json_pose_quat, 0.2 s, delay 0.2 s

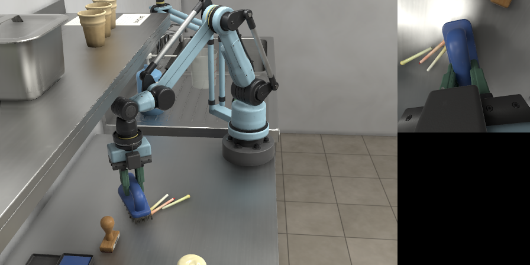R 416 27 67, 0 0 -100, 96 -27 0, 25. Camera 865 904 699, -54 -72 -45, -79 61 -3
{"arm": {"position": [0.416, 0.027, 0.067], "rotation": [0.001, 0.798, 0.603, 0.001], "gripper": 0.025}}

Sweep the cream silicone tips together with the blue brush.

{"arm": {"position": [0.365, 0.038, 0.068], "rotation": [-0.002, 0.695, 0.719, 0.001], "gripper": 0.000}}
